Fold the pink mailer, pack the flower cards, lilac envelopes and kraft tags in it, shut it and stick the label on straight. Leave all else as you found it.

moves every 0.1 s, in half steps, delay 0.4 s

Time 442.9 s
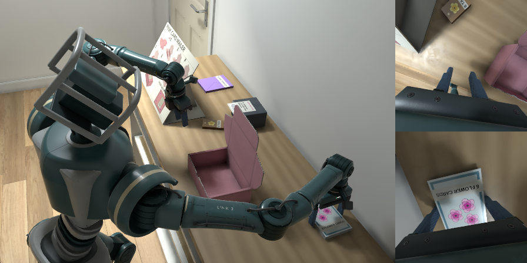C538 R612745452503600492408500461101e554690405 L494715538514599510554500416039e416660562

R440460448500462500500
R426468452498460500500
R413478456498456502500
R404486461498456502500
R400492464500458502500
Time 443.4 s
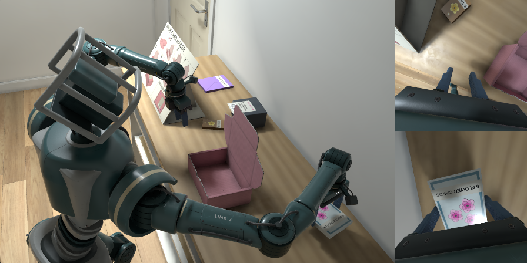C538 R602729440507600494422501438101e550685384 L494714538514599510554500416039e416660562

R400494464500458502500
R400494464500456502500
R400494466500456502500
R401494471498456502500
R403494485498454500500
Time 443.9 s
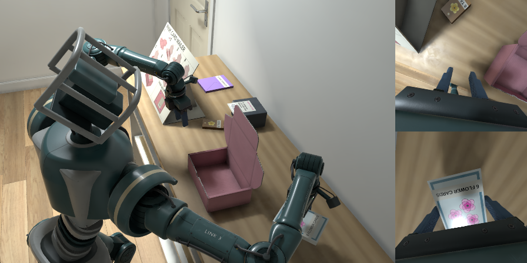C538 R578724429509600496452501412101e539683363 L494714538514599510554500416039e416660562

R409494504500454500500
R419496536500458502500
R429498563500464502500
R444500585500472502500
R459500597500476502500e580510599 Le500500500
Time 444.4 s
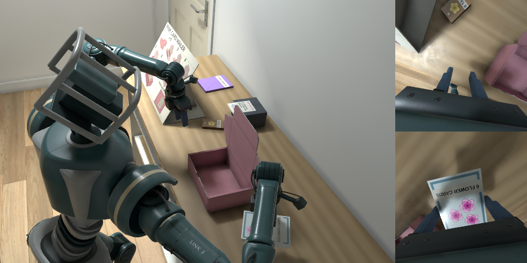C538 R552722422510599499492500400101e528681351 L494714538514599510554500416039e416660562

R466500600500476502500e574506611
R468500601502478500500e561504615
R468502601502484500500e551504618
R472504601500490500500
R474504601500494500500
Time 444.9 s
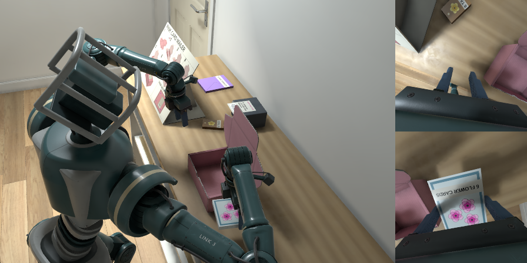C538 R536722442509600501521499402101e545683372 L494714538514598510554500416039e416659562

R476506602
R476508604
R477508596e499494599
R486504559502500500500e499490554
R497500520e498492514
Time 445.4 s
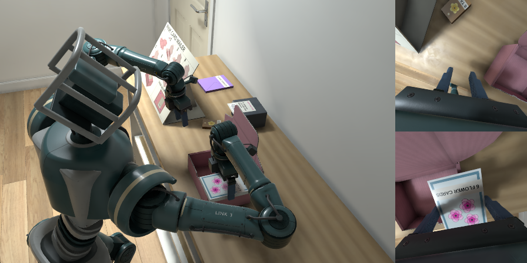C538 R528723470509600502532499405101e554684405 L494714538514598510554500416039e416660562

hold
hold
hold
hold
R511516510502500502500
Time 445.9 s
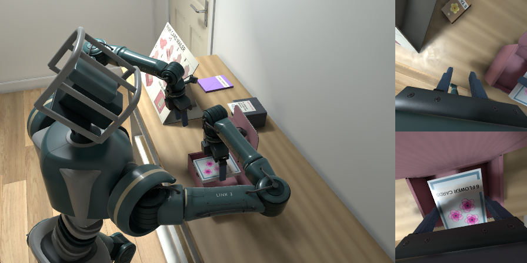C538 R524724486509600502532499405101e554683419 L494714538514598510554500416039e416659562

R520534517
R517550512
R505560505
R500562500
R500556500
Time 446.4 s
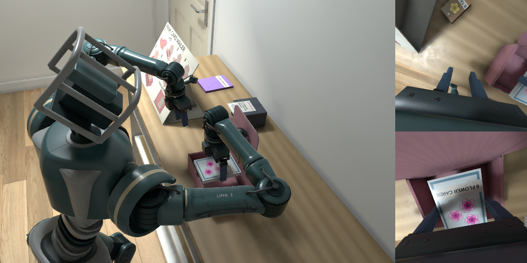C538 R526727487508600503532500405101e554685418 L493714538514598510554500416039e416659562

R500542500
R500526500500500500510
R500512500
hold
hold
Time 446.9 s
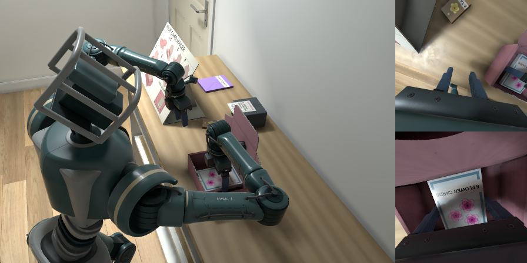C538 R527742488508600503532500405101e554692417 L494714538514598510554500416039e416659562

hold
hold
R500458498 L467492524496472499511
R500418498 L435484550494442501520
R498402502 L421480562492430501500
R492408503500498500500 L421484560492432501516
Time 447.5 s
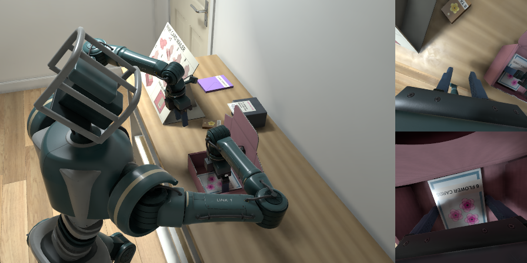C538 R527744488508600503532500405110e554693417 L494714538514598510554500416039e416659562

R470422510503488492500e496450528 L421484560494432501500
R443440519508478483500e490436541 L422482558494432503510
R424456524509470477500e484442556 L423480560492432501500e428502496
R424468526509470477500e480448562 L423482560492432501510e428504492
R451484516506482485500e485464540 L423482560494432501500
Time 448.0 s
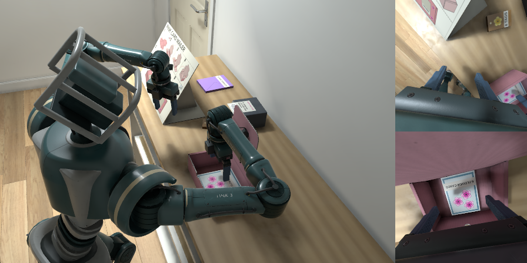C538 R525722489510599505536501407110e554681421 L474710553508599510592496461068e396660565

R483496506 L424482558494430503510
L424482558492432503500
L423482560492432501510
L423482560494432501500
L428482555494436501500
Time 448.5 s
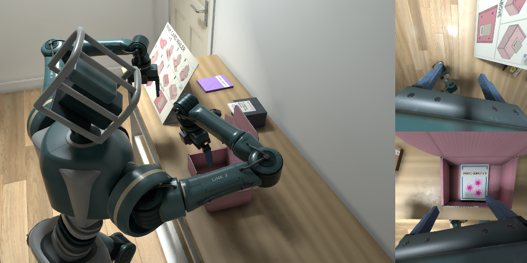C538 R510714494524596515553500415110e550670432 L452705569502600506597496525095e377662563

L455490534496460501500
hold
R500500498
hold
L500500500
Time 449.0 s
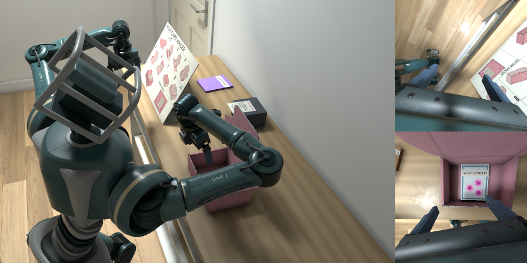C538 R510714494523596514553500415110e550670432 L434701583500600499568500573105e365667560

hold
R500496500 L500496500
R500488500e500488498 L500488500e500484498
R500476500e500474498 L500476500e500470498
R500464500e500464498 L500462500e500464500
R500452500e500460500 L500452500e502460500
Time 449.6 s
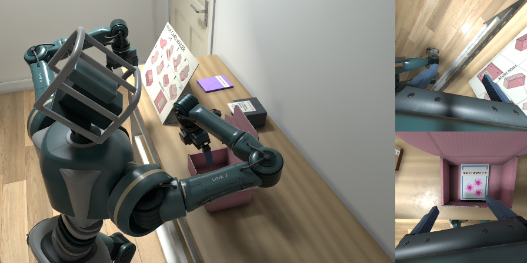C538 R510714493523596514553500415110e550670432 L434701583500600500568500573105e366667560

R500454500e500460500 L500456500e502460500
R500462500e500462498 L500462500e500462500
R500466500e500466498 L500466500e500464500
R500466500e500468498 L500466500e502466500
R500470500e500470500 L500470500e502470502
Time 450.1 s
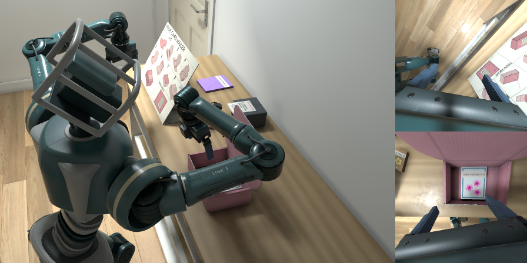C538 R510705494523596515553500415110e550661432 L434691583500600500568500573105e366657560

R500470500e502468500 L500468500e500468502
R500460500e500460498 L500462500e500460500
R500462500e500462498 L500462500e500462500
R500468500e500466498 L500466500e500466500
R500470502e502468500 L500470500e500468500
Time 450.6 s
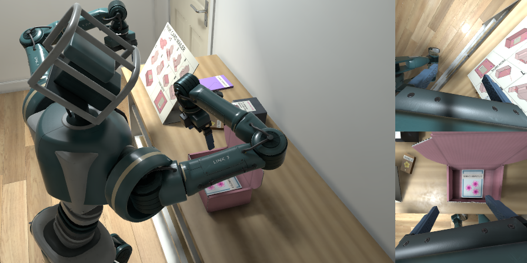C538 R510696493523596514553500415110e550652432 L434682583500600500568500573105e366648560

R500466500e502466500 L500466500e500466500
R500462500e502464498 L500462500e500462500
R500464500e500464498 L500462500e500462500
R500464500e500466498 L500466500e500464500
R500466500e500466498 L500468500e500468500
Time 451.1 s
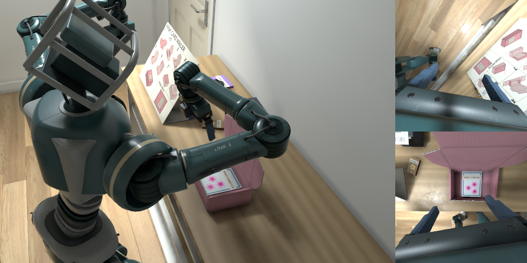C538 R510686494523596514553500415110e550642432 L434672583500600500568500573105e366638560

R500474500e502470498 L500474500e500470502
R500486500e502480498 L500486500e498476502
hold
hold
hold
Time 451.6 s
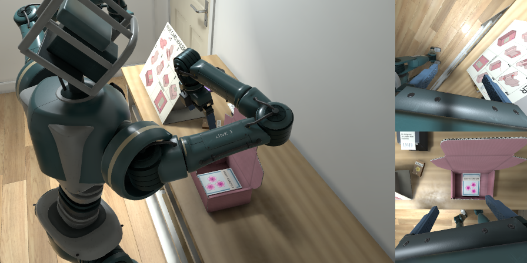C538 R510677494523596515553500415110e550632432 L434663583500600500568500573105e366629560

hold
hold
B500501499
B500503496
B500506493
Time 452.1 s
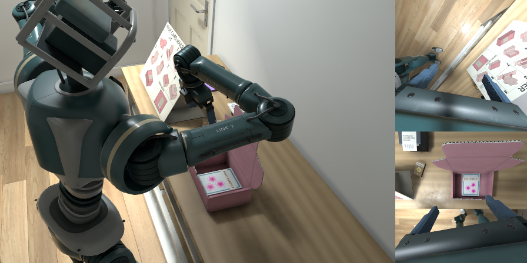C538 R510676493523596515553500415110e550631432 L434662583500600500568500573105e365627560

B500509490
B500513487
B500516484
B501519481
B501521478
B501523475
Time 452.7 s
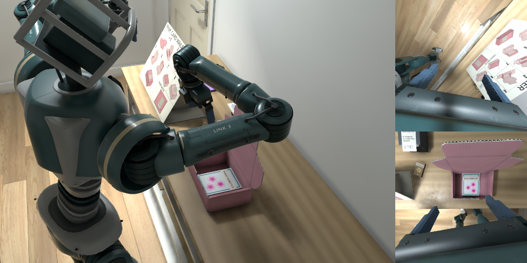C538 R510676494524596514551500414110e547631431 L435662585500600500570500572105e366627564

B501526472
B501529469
B501531467
B501532466
B502534464
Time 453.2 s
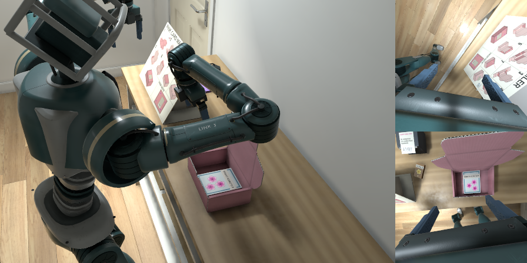C538 R506676495525596512543500410110e538631430 L440662592500600500576500566105e370627578

B502535462
B502537461
B502538460
B502539459
B502539458
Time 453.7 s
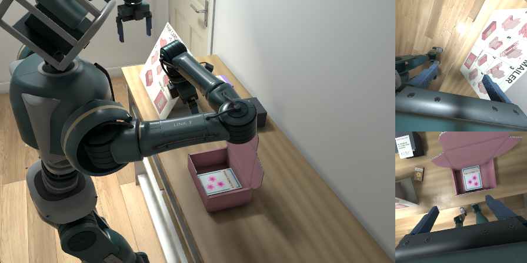C538 R501675498526596509531500405110e524631429 L448662602500600500583500555105e377627598

B502539458
B502539458
B502539459
B502539459
B502538459
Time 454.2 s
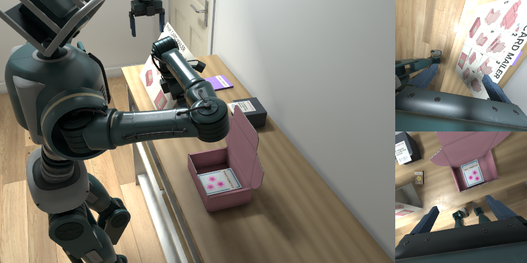C538 R496676502527596505516500401110e507631430 L459662614500600500591500542105e388627621

B502537460
B502536462
B502535464
B501533465
B501531467
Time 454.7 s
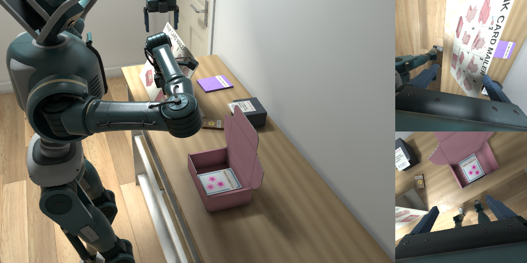C538 R491675507527596500501500400110e491631434 L472662623500600500596500527105e403627641

B501528469
B501526472
B501524474
B501522477
B501519480
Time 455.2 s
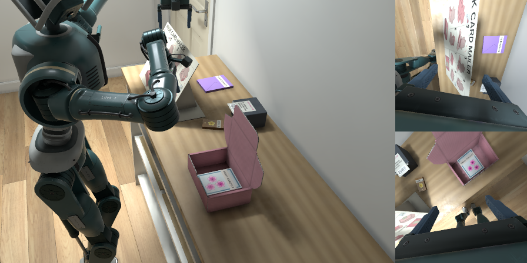C538 R487675512527596497487500401110e478631439 L484662629500600500599500514105e418627656

B500516483
B500513486
B500510489
B500507493
B500504496
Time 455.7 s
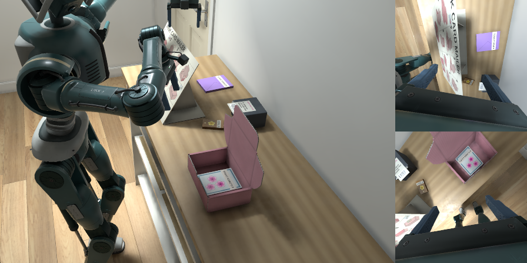C538 R486676515527596494479500402110e471631444 L493662633500600500600500505105e429627664

hold
hold
E501500
E515502
E543507
